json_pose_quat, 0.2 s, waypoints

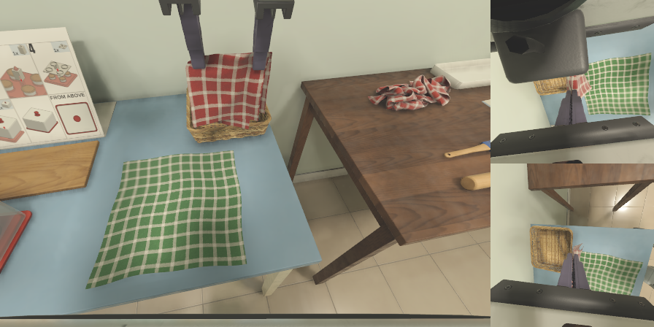R 551 -27 1103, 26 4 -97, -96 -8 -26, 3. L 540 88 1110, 26 4 -97, -96 -8 -26, 2. Base. Head 0 52. Camera 145 0 1297, 62 0 -79, 0 -100 0
{"right": {"position": [0.551, -0.027, 1.103], "rotation": [0.104, -0.730, 0.671, -0.080], "gripper": 0.003}, "left": {"position": [0.540, 0.088, 1.110], "rotation": [0.103, -0.732, 0.669, -0.082], "gripper": 0.002}, "base": [0.000, 0.000, 0.000], "head": [-0.001, 0.908]}

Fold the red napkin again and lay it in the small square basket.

{"right": {"position": [0.592, -0.021, 1.096], "rotation": [0.146, -0.733, 0.654, -0.118], "gripper": 0.005}, "left": {"position": [0.579, 0.094, 1.103], "rotation": [0.148, -0.731, 0.656, -0.116], "gripper": 0.000}, "head": [-0.003, 0.908]}
